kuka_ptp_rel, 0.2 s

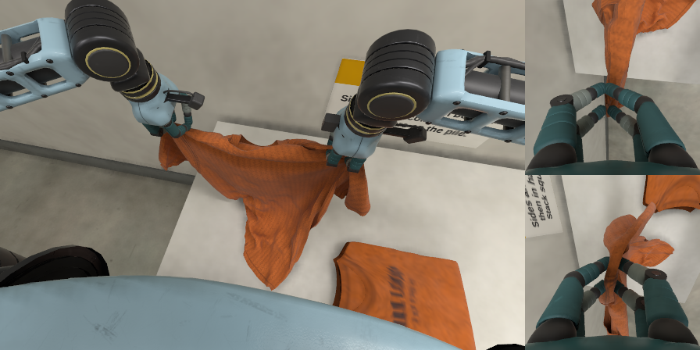R joints 92 38 -87 124 79 -92 -94, 411 -79 1231, 26 0 -97, -97 0 -26, 0, tips 19 -7 132, 19 10 131, -19 3 131, -19 -13 130. L joints 83 75 -77 134 80 -88 58, 410 253 1231, 26 0 -97, -97 0 -26, 0, tips 19 -5 128, 19 -15 129, -19 -16 130, -19 0 129. Torso joints 930. Base. Head 12 60. Camera 119 14 1613, 48 10 -87, 20 -98 0

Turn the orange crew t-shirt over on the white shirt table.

R: GRIP(0.0)
L: PTP_REL {A1 -0.01, A2 -0.04, A3 -0.01, A4 -0.05, A5 -0.01, A6 0.00, A7 -0.01}
